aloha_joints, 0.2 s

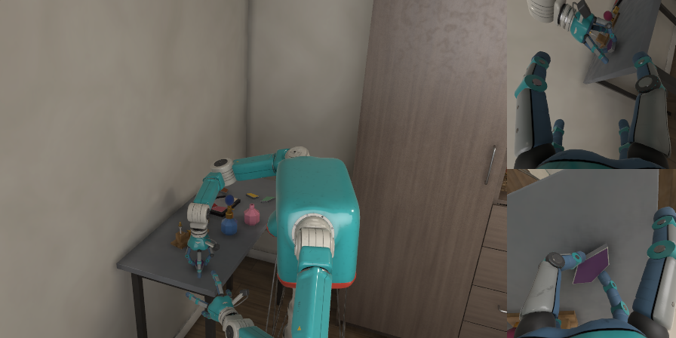R joints 72 30 -76 99 74 -85 76, 409 -63 30, 0 -1 -100, 99 12 0, 28, tips 0 -20 124, 91 0 112, 0 22 123, -89 0 114. L joints 4 64 -47 124 26 13 89, 345 167 74, 53 -84 -7, -82 -50 -28, 126, tips 0 73 123, 73 0 123, 0 -73 123, -73 0 123. Torso joints 391. Base. Camera 172 1425 1098, 3 -91 -41, -100 -4 2
[0.062, 1.122, -0.813, 2.163, 0.445, 0.234, 1.549, 1.00, 0.000, 0.073, 0.123, 0.073, 0.000, 0.123, 0.000, -0.073, 0.123, -0.073, 0.000, 0.123, 1.261, 0.519, -1.320, 1.725, 1.286, -1.490, 1.320, 0.23, 0.000, -0.020, 0.124, 0.091, 0.000, 0.112, 0.000, 0.022, 0.123, -0.089, 0.000, 0.114, 0.391, 0.000, 0.000, 0.000]

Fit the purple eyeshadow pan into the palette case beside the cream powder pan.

[0.062, 1.122, -0.813, 2.163, 0.445, 0.234, 1.548, 1.00, 0.000, 0.073, 0.123, 0.073, 0.000, 0.123, 0.000, -0.073, 0.123, -0.073, 0.000, 0.123, 1.254, 0.617, -1.283, 1.787, 1.315, -1.512, 1.361, 0.11, 0.000, -0.014, 0.122, 0.087, 0.000, 0.115, 0.000, 0.014, 0.121, -0.086, 0.000, 0.117, 0.391, 0.000, 0.000, 0.000]
